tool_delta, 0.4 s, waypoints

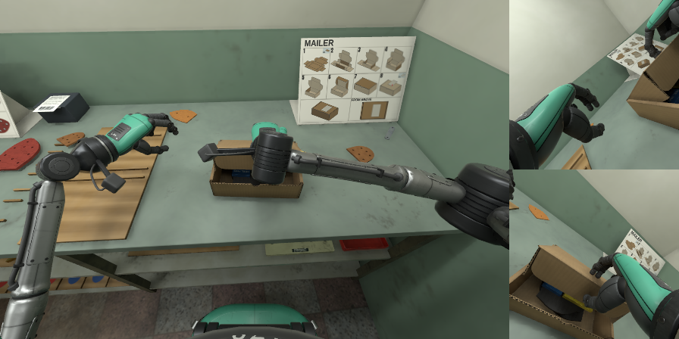R 15 355 356, 1 95 31, 2 -31 95, 43, tips 15 19 124, 24 76 125, 6 77 124, -10 41 60, -21 40 56. L -229 338 392, 30 76 58, -41 65 -64, 34, tips 15 -22 124, 24 -71 125, 6 -71 125, -10 -40 66, -21 -39 60. Base. Head 0 43. Camera 487, 0 76 65, 100 0 0

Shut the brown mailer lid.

R500482526493500500489t500501500i500502501m500500501r499501500l501501500 L477494514521479479501t500501500i500500500r500500500l500500500 B500500500
